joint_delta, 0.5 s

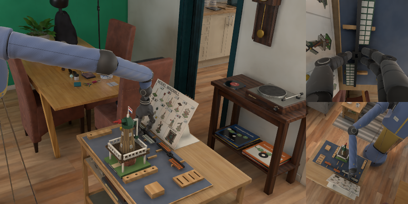R joints 79 13 -112 60 -65 3 -55, 900 -79 40, -2 -1 -100, -97 -24 2, 24, tips 0 -26 177, 15 22 178, -15 21 178. Torso joints 923. Base. Camera 332 -1804 1126, 30 84 -44, 95 -32 4

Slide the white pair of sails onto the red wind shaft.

R508506504515493499506482t500511497i500491497m500494498 B500500500
